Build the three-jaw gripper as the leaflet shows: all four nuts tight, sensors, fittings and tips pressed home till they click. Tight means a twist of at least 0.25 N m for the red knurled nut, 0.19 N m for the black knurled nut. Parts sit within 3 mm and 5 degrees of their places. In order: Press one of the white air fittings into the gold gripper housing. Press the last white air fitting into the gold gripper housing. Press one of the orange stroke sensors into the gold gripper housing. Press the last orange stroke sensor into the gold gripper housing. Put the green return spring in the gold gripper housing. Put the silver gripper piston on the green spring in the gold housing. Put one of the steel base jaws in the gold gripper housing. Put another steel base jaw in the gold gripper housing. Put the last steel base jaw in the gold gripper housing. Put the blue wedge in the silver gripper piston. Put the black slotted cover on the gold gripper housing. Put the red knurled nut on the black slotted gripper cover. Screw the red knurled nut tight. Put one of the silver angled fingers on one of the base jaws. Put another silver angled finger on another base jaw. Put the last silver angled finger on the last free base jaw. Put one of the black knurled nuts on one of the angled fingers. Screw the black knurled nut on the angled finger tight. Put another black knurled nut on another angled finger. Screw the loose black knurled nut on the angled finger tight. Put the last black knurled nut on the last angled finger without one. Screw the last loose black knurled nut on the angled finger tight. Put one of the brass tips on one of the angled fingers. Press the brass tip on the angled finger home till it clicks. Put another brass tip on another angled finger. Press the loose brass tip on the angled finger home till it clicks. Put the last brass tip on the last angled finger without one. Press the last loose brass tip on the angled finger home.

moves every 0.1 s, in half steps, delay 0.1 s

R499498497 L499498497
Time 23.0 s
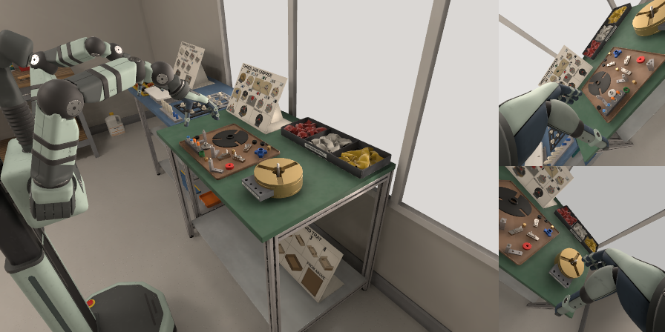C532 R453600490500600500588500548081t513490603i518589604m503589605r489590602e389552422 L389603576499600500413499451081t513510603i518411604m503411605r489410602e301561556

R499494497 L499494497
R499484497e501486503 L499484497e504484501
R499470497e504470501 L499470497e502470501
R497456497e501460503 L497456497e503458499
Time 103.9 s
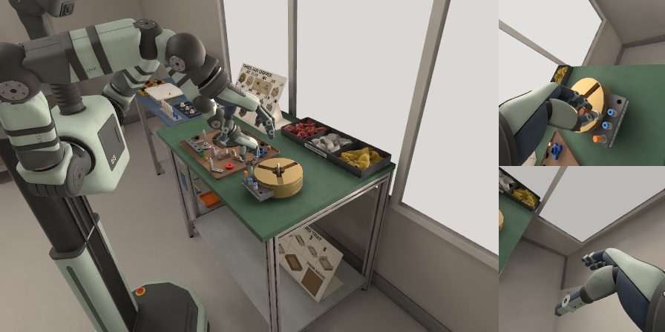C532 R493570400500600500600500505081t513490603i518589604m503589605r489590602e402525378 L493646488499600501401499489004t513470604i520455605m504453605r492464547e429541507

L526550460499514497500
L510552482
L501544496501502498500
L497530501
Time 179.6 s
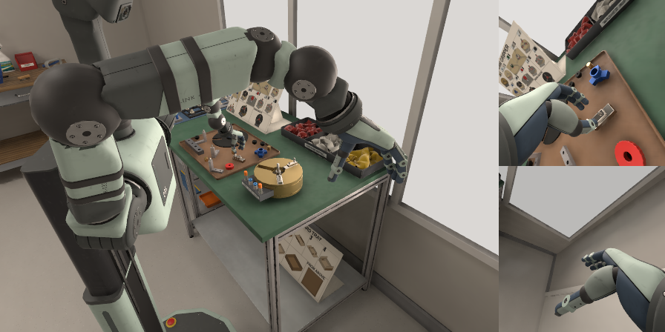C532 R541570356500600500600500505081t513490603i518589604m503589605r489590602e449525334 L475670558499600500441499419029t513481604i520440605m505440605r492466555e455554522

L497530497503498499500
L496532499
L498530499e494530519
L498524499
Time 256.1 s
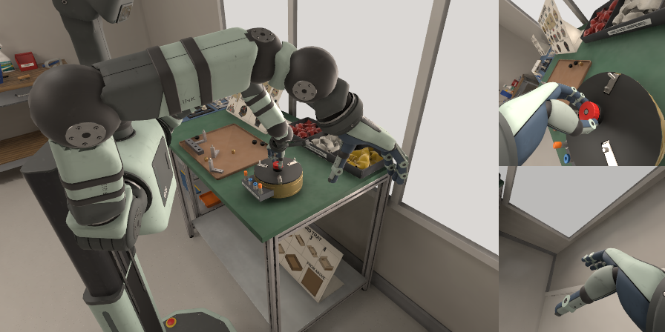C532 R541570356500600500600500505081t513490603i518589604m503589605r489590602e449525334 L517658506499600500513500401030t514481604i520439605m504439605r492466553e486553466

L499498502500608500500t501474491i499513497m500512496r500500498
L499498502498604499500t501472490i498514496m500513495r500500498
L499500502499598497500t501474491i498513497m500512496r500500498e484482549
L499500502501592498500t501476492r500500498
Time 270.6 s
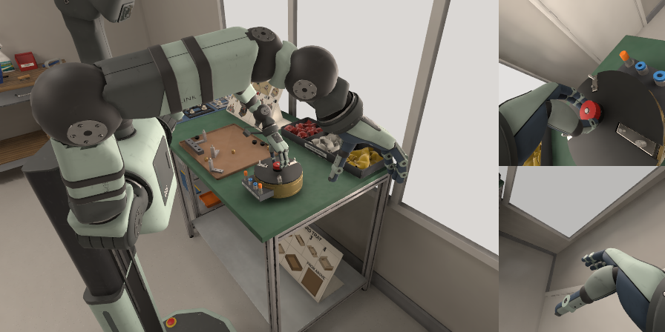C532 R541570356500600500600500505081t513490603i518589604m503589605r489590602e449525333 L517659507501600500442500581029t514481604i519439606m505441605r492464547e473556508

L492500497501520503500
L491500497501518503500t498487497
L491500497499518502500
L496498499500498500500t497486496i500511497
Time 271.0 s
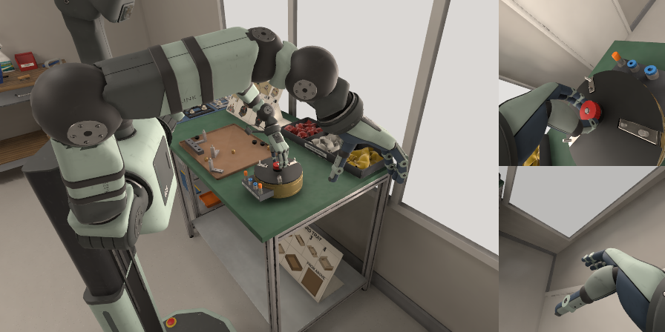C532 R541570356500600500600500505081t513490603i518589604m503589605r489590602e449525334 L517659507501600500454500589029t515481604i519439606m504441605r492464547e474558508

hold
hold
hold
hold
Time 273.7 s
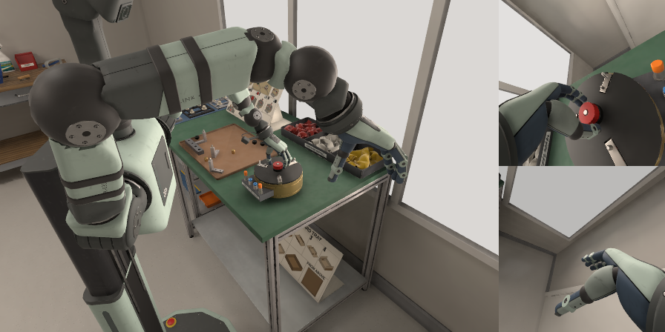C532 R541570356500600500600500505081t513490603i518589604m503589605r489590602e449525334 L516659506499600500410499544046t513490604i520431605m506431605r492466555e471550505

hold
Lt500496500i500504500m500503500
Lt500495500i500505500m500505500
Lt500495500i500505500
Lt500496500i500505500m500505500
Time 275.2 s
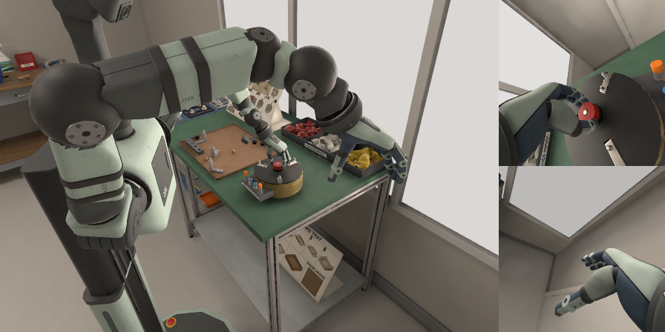C532 R541570356500600500600500505081t513490603i518589604m503589605r489590602e449525334 L516659506499600500410499544029t513481604i520440605m505440605r492466552e471550505

L500496500503512499500r500500498
L500496500501520498500t503468488i498518495m500516494r500500498
L500496500500526500500t502468487m500516494r500500498
L498496499500528500500r500500498
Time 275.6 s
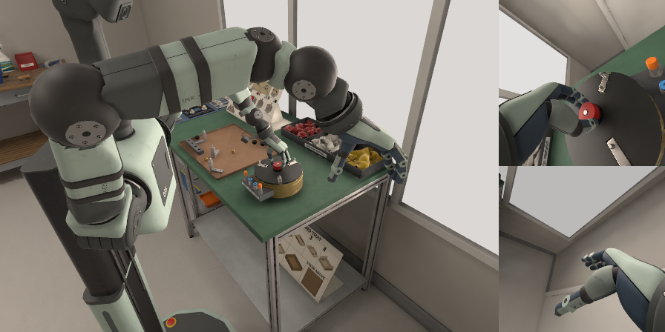C532 R541570356500600500600500505081t513490603i518589604m503589605r489590602e449525334 L516659506500600501416499554028t516481604i520441605m505441605r492466550e471551506

L498496499500528500500t499468487r500499498
L498496499500528500500
L497496497500528500500t495469487i498518494
L497496497500528500500
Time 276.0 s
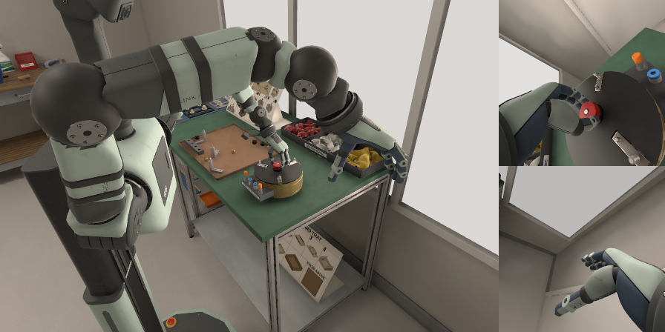C532 R541570356500600500600500505081t513490603i518589604m503589605r489590602e449525334 L517659507499600501427499568027t520480604i520440606m504442605r492465548e472553506

L497496497500524500500t493469487r500499499
L497496497500518500500
L497496497500512500500t491469488
L496496499500510500500
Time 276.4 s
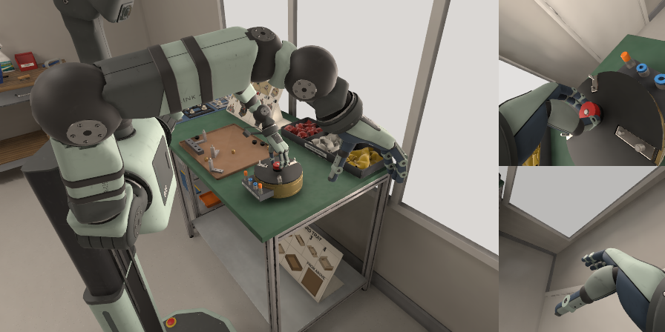C532 R541570356500600500600500505081t513490603i518589604m503589605r489590602e449525334 L517659506499600501440499580026t520480604i520441605m503442605r492464547e473556507

L496496499500512500500t490469487
L497498497500498500500
Lt489469487
hold
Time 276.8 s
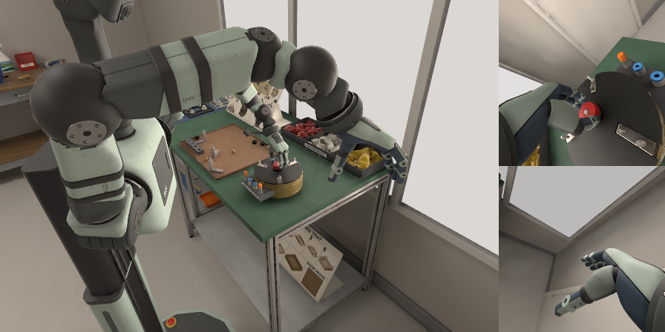C532 R541570356500600500600500505081t513490603i518589604m503589605r489590602e449525334 L517659506499600501441499581026t519480604i520441605m503442605r492464547e473556507

Lt489469487m502514494
hold
Lt496482495i499510498m501508497
L499496497t499498500i500501500m500501500
Lt500501500i500499500m499500500
Lm499499500
L498498499i500499500
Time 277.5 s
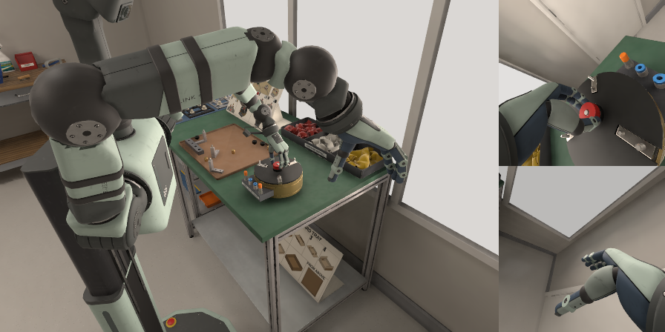C532 R541570356500600500600500505081t513490603i518589604m503589605r489590602e449525334 L517659506499600501440499580029t520482605i520440606m503441605r492464547e473556507

Lt499500500i500499500m500499500
Lt499503500i500495500m500495500
Lt495508500i500492500m501491500r500501504
Lt493510499i500492500m502491500r500502505
Lt495506500i500496500m502495500r500502507
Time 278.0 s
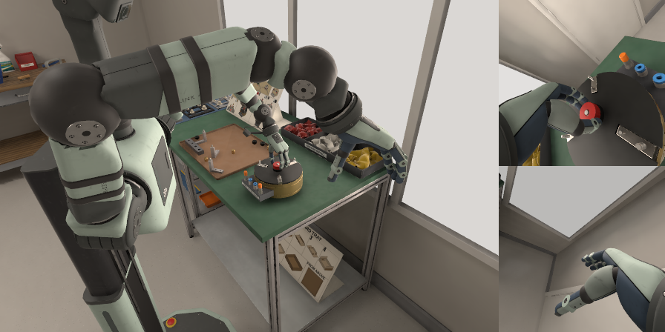C532 R541570356500600500600500505081t513490603i518589604m503589605r489590602e449525334 L517659506500600501441499581037t518486605i520435606m503436605r492464547e473556507

Lt497501500
Lm501500500r500500504
L498494499
L498488499
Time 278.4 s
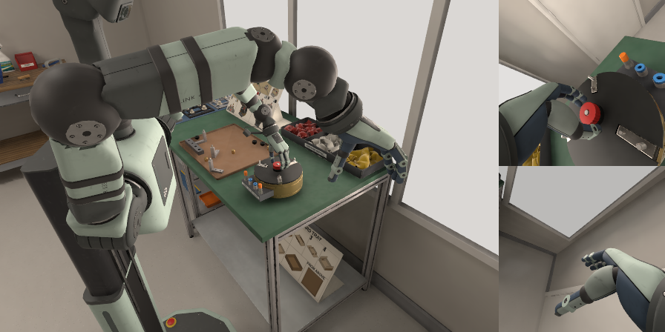C532 R541570356500600500600500505081t513490603i518589604m503589605r489590602e449525334 L517659506499600501441499581047t513491604i520431606m505431605r492466554e473556507

L498482499
L496476499
L497468497
L496464501500496500500
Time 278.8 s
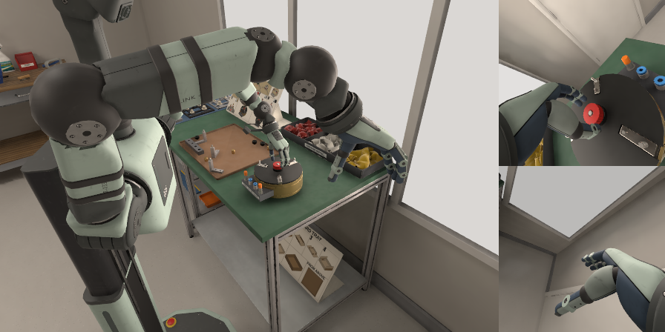C532 R541570356500600500600500505081t513490603i518589604m503589605r489590602e449525334 L517656506499600501441499581047t513490604i520431606m505431605r492466555e472553506

L484470511500488500500
L472478522500476500500
L459486533500464500500
L449492544500456500500
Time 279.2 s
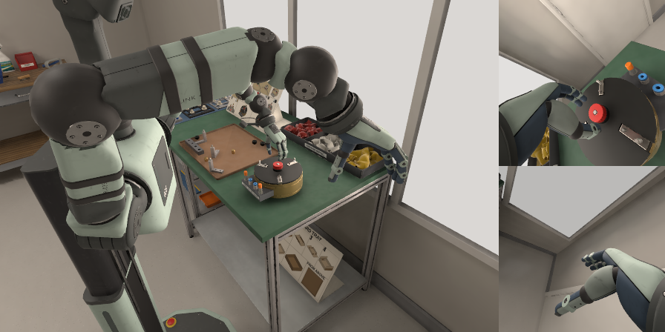C532 R541570356500600500600500505081t513490603i518589604m503589605r489590602e449525334 L513649510499600501431499572047t513490604i520431606m505431605r492466555e466546506

L441494550500448500500
L435496554500444500500
L433496556500442500500
L435498556500442500500
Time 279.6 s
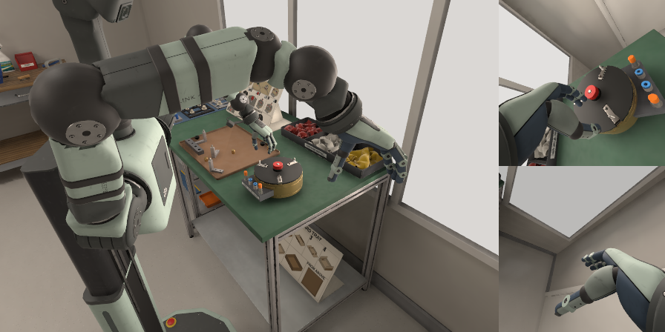C532 R541570356500600500600500505081t513490603i518589604m503589605r489590602e449525334 L501649519499600500410499544047t513490604i520431606m505431605r492466555e458542509

L435500556500440500500
L435502556500442500500
L433504556502442501500e493498502
L433506556502442501500e507502498
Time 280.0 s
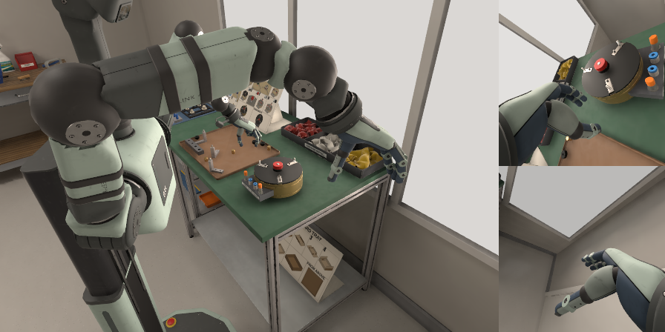C532 R541570356500600500600500505081t513490603i518589604m503589605r489590602e450525334 L487649532500600500400500501047t513490604i520431606m505431605r492466555e450539512

L435506554500442500500e499504504
L435506556500440500500
L433508556500442500500
L434508554500444500500
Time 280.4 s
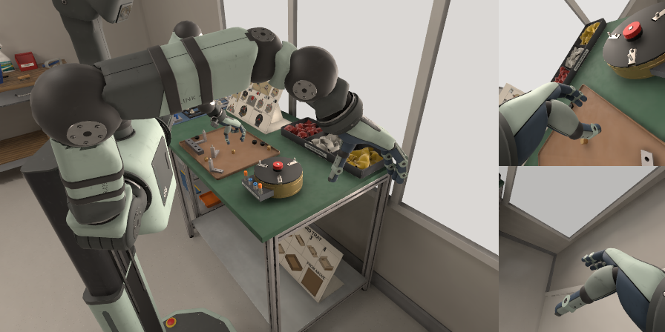C532 R541570356500600500600500505081t513490603i518589604m503589605r489590602e450525334 L471650546499600500412499452047t513490604i520431606m505431605r492466555e448540513

L434510554502442501500
L435512556502442501500
L438510553500444500500
L441510550500446500500
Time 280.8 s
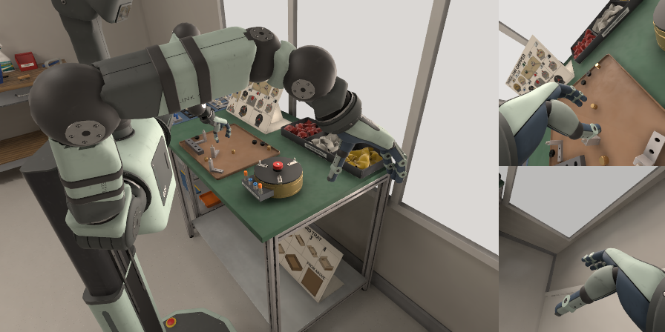C532 R541570356500600500600500505081t513490603i518589604m503589605r489590602e450525334 L457653558499600500441500420047t513490604i520431606m505431605r492466555e449542516

L446514543502454501500
L454518535502462501500
L472530522500474500500
L486536510500486500500
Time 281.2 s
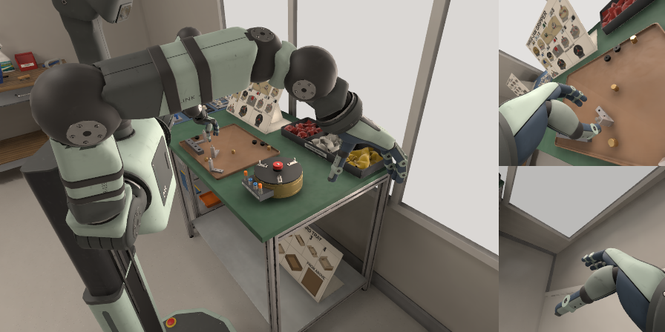C532 R541570356500600500600500505081t513490603i518589604m503589605r489590602e450525334 L447656566499600500467500406047t513490604i520431606m505431605r492466555e450545518

L492530504
L496518499
L497508497
hold
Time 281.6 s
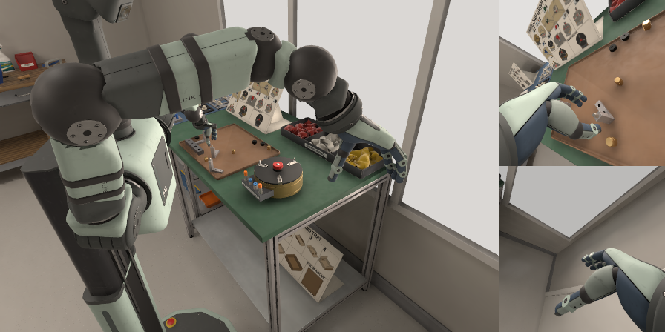C532 R541570356500600500600500505081t513490603i518589604m503589605r489590602e450525334 L445663568499600500473500404047t513490604i520431606m505431605r492466555e450551522

hold
hold
L499504497t500497500i500502500m500502500
L499512497t500494500i500506500m500506500
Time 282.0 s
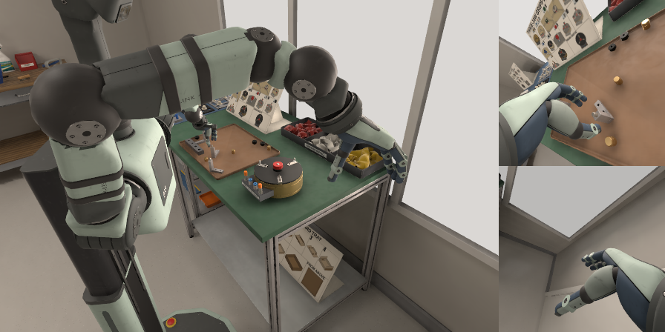C532 R541570356500600500600500505081t513490603i518589604m503589605r489590602e450525334 L445663568499600500473500404046t513490604i520431606m505431605r492466555e450551522

L498520499t500495500i500509500m500509500
L498526499t500496500i500505500m500505500
L498530499t500496500i500505500m500505500
L499530497
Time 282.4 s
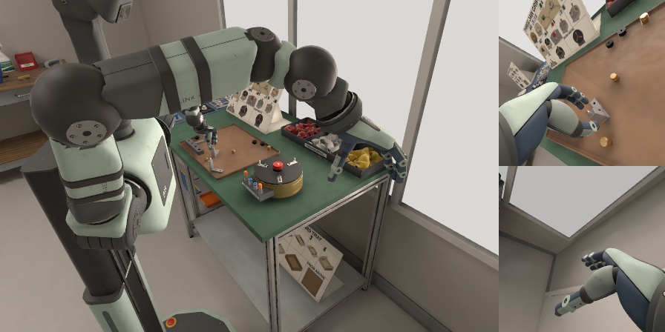C532 R541570356500600500600500505081t513490603i518589604m503589605r489590602e450525334 L445668568499600500473500404034t513485604i520439606m505439605r492466555e450554525

L499522497t499496500
L499514497t500498500i500503500
Lt500490498i499506499m500505499r500500498
Lt500498500i500500499m500501500r499500500
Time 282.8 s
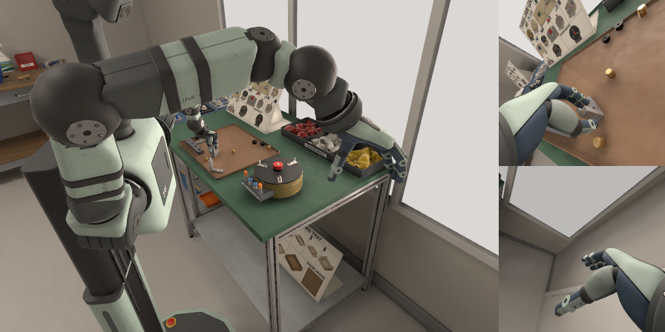C532 R541570356500600500600500505081t513490603i518589604m503589605r489590602e450525334 L445673568499600500473500404027t513481604i520442606m505441605r492466555e449559527

L499498497i500498500r500500501
Lm500498501r500500501
Lt500500501i500501500m500501500
Lt500496500i500505500m500505500
Lt500494500
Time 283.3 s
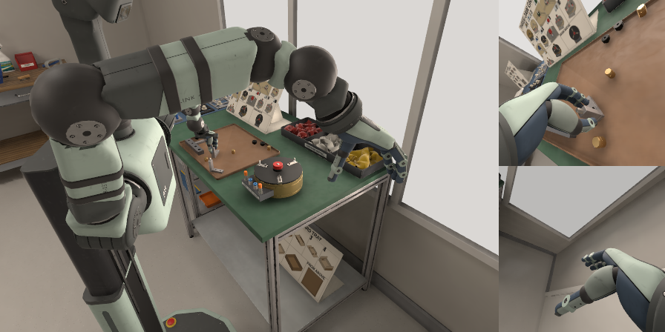C532 R541570356500600500600500505081t513490603i518589604m503589605r489590602e450525334 L445673568499600500473500404024t513479605i520442605m505443605r492466556e449559528

Lt500494500i500504500m500505500
Lt500495500i500505500m500505500
Lt500495500i500505500m500505500
Lt500495500i500505500m500505500
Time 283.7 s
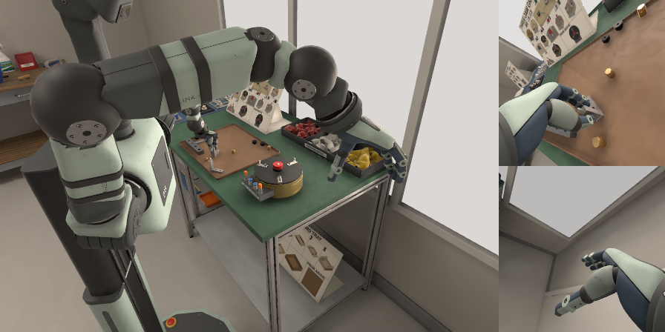C532 R541570356500600500600500505081t513490603i518589604m503589605r489590602e450525334 L445673568499600500473500404013t513473605i520447605m505448605r492466556e449559528

Lt500500499i500505500m500500499
Lt500495498i500502499m500502499
Lt501491497i499503499m500503498r500500498
Lt501486496i499504498m500506498
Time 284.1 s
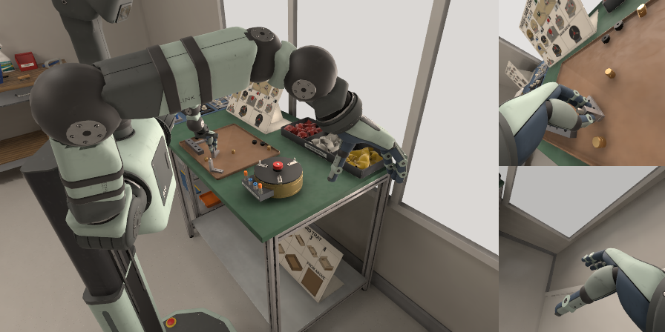C532 R541570356500600500600500505081t513490603i518589604m503589605r489590602e450525334 L445673568499600500473500404010t513473605i520451606m505450605r492466556e449559528

Lr500500497
Li499505498
Lr500500498
Lr500500498
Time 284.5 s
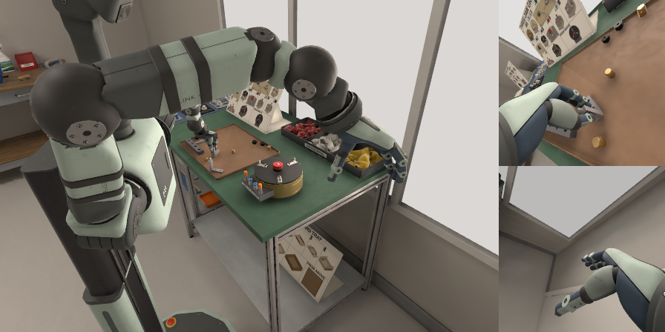C532 R541570356500600500600500505081t513490603i518589604m503589605r489590602e450525334 L445673568499600500473500404008t513471604i520451605m506450605r492466552e449559528

hold
Lr500500498
hold
L498496499r500500498
L498494499
L499490497
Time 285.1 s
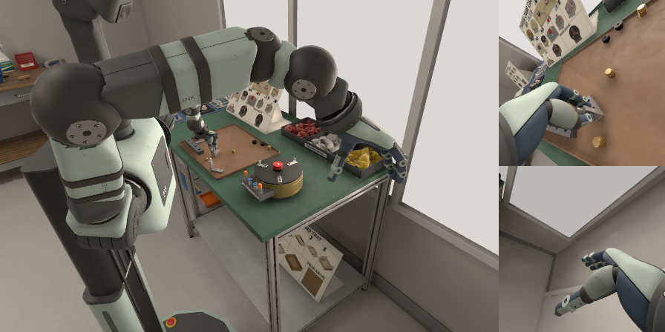C532 R541570356500600500600500505081t513490603i518589604m503589605r489590602e450525334 L445673568499600500473500404008t513471604i520450605m506450605r492466549e449559528

L497484497m499506497r500499498
L497478497
L499472497
L503462497500502500500
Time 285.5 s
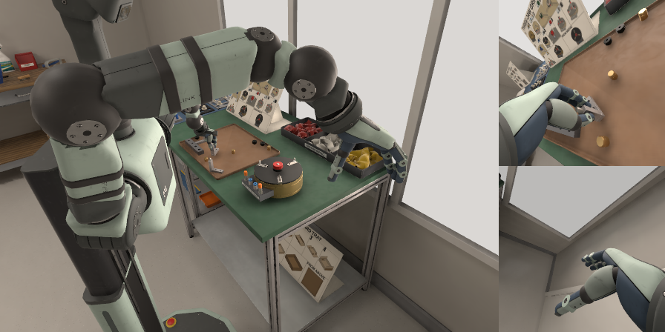C532 R541570356500600500600500505081t513490603i518589604m503589605r489590602e450525334 L445670568499600500473500404008t513471604i520450605m505450605r492465547e449557526

L508454490500504500500r500499500
L530450474500508500500e512456464
L549450460500514500500
L569452445500520500500
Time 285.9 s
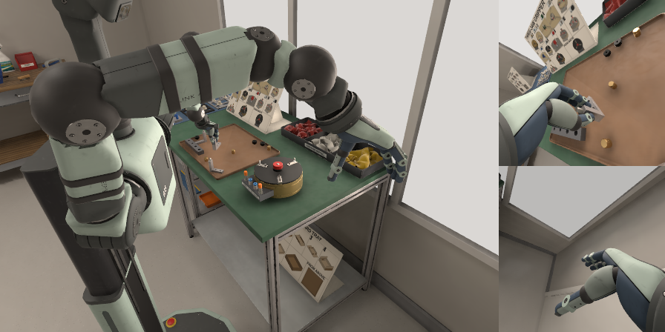C532 R541570356500600500600500505081t513490603i518589604m503589605r489590602e450525334 L450660565499600500468500405008t513471604i520450605m505451605r492464547e451549520

L583452435500524500500
L589452430500524500500
L589454430500524500500
L589456430500526500500
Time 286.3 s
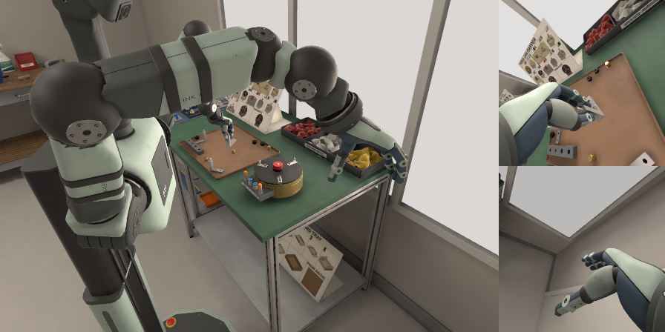C532 R541570356500600500600500505081t513490603i518589604m503589605r489590602e450524334 L469650551499600500452500412008t513471604i520450605m505451605r492464547e458539506

L591458429500526500500
L591460429500526500500
L591466429499526497500
L596476429499528497500
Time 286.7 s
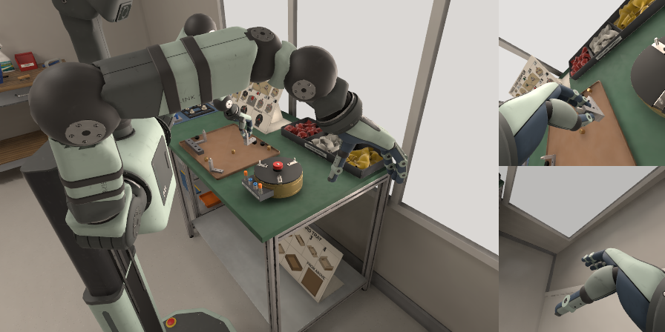C532 R541570356500600500600500505081t513490603i518589604m503589605r489590602e450524334 L489641536499600501436500423008t513471604i520450605m505451605r492464547e464533487

L596488429500528500500
L593496430500526500500
L589500430500526500500
L580504438498524499500
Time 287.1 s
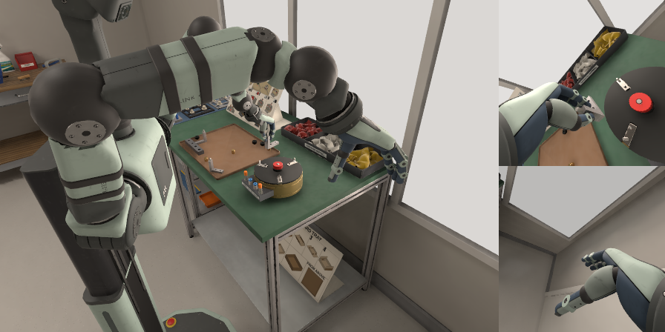C532 R541570356500600500600500505081t513490603i518589604m503589605r489590602e449524334 L511639521499600501422500438008t513471604i520450605m505451605r492464547e468533474

L563508449498518499500
L542520468501512498500
L523534482501508498500
L509532492
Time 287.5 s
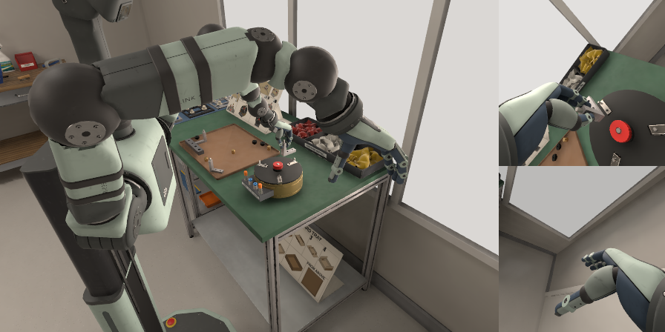C532 R541570356500600500600500505081t513490603i518589604m503589605r489590602e449524334 L524643511500600501415500448008t513471604i520450605m505451605r492464547e474537469

L501522498
hold
hold
L497498501
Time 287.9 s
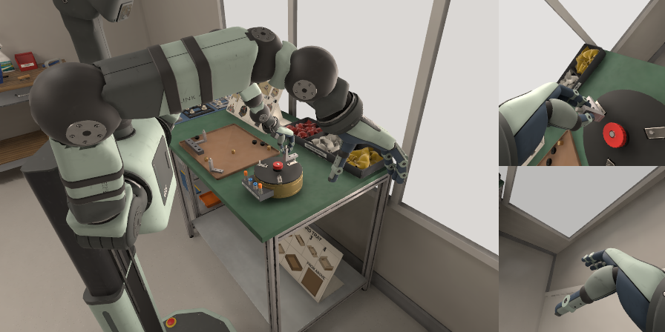C532 R541570356500600500600500505081t513490603i518589604m503589605r489590602e449524334 L525647511500600501414500449008t513471604i520450605m505451605r492464547e477540469

hold
hold
L497502501503502499500
L497506501503504497500
L498508499
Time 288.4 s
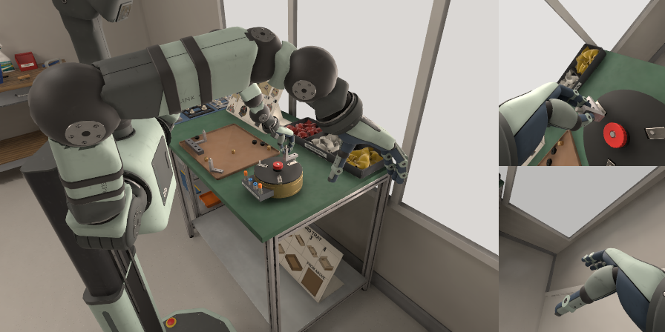C532 R541570356500600500600500505081t513490603i518589604m503589605r489590602e449524334 L525647511500600501414501449008t513471604i520450605m505451605r492464547e477541470

L498510499
L498510499
L497508501
L497502501
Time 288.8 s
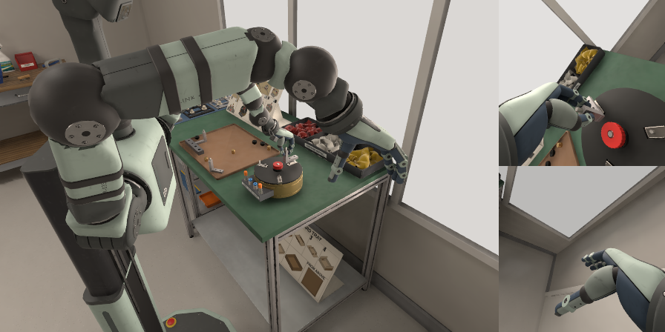C532 R541570356500600500600500505081t513490603i518589604m503589605r489590602e449524334 L525650511501600502413502450008t513471604i520450605m505451605r492464547e479542470

hold
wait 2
L498498499
hold
L498500499503500499500
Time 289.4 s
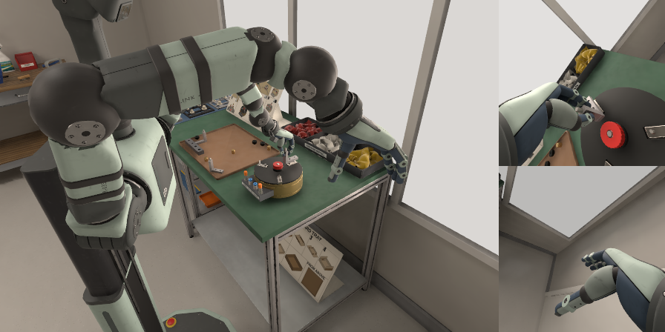C532 R541570356500600500600500505081t513490603i518589604m503589605r489590602e449524334 L525650511501600502413502450008t513471604i520450605m505451605r492464547e479543470

L497504497
L497508497
L498508499
L497510501
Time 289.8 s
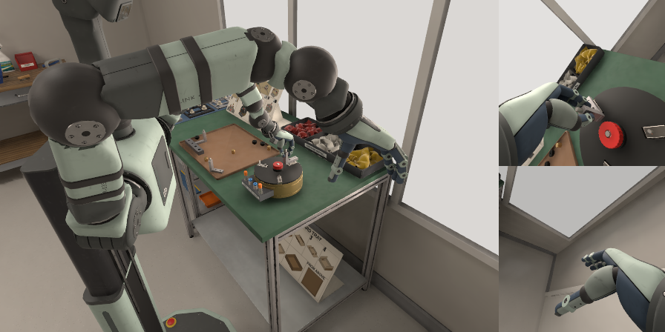C532 R541570356500600500600500505081t513490603i518589604m503589605r489590602e449524334 L525651511502600503413503450008t513471604i520450605m505451605r492464547e480544470

L497510501
L497508501
L498504499
hold
